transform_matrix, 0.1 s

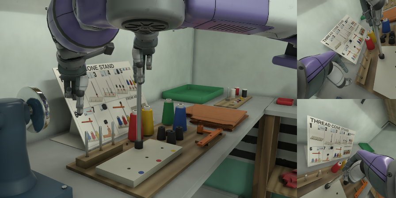R 509 100 248, 1 -1 -100, 62 -79 2, 4, tips 14 38 124, 24 59 126, 6 57 125, -11 43 55. L 576 273 184, 0 1 -100, -77 64 0, 10, tips 15 -29 124, 15 -64 125, 6 -43 75, -10 -40 66. Base. Camera 41 734 360, 55 -81 -21, -82 -57 1
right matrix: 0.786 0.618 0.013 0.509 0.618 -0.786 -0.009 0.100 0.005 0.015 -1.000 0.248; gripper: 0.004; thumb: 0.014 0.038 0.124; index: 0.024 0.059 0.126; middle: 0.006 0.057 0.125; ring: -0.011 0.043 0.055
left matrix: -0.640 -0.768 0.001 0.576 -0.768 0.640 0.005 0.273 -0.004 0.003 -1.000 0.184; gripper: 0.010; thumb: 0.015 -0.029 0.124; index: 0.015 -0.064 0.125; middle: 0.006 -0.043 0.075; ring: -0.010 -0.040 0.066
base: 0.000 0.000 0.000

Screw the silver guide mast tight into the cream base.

right matrix: 0.813 0.582 0.009 0.509 0.582 -0.813 -0.009 0.100 0.002 0.012 -1.000 0.249; gripper: 0.005; thumb: 0.014 0.037 0.124; index: 0.024 0.059 0.125; middle: 0.006 0.057 0.124
left matrix: -0.640 -0.768 0.001 0.576 -0.768 0.640 0.004 0.273 -0.004 0.002 -1.000 0.184; thumb: 0.014 -0.029 0.124; index: 0.015 -0.064 0.126
